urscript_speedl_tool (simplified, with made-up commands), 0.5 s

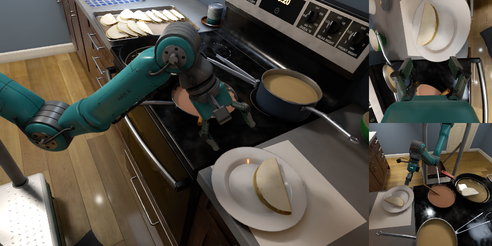R 146 395 380, 59 79 -13, -78 53 -33, 83. Camera 1436, 6 70 72, 100 -9 0

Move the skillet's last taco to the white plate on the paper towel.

speedl(in_tool([-0.173, 0.076, -0.152, 0.17, -0.14, 0.16]), a=5)
rq_move(154)
